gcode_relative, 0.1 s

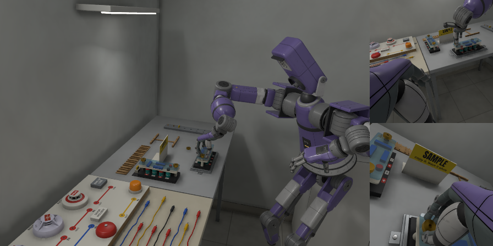R 518 -207 908, 1 -2 -100, 44 -90 2, 18, tips 15 31 124, 24 64 125, 6 64 126, -10 43 56. L 361 297 1062, -27 -32 -91, -76 65 0, 96, tips 15 12 123, 21 -106 124, 4 -106 125, -13 -107 122. Base. Camera 1233 985 1582, -42 -84 -35, -90 43 5

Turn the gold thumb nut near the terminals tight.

T1 G91 G1 X0.0 Y0.0 Z0.0 A0.0 B0.0 C1.2 S19.1
T1 M100 (thumb) -0.1 -1.7 0.1
T1 M100 (index) 0.0 1.2 0.1
T1 M100 (middle) 0.0 1.3 0.0
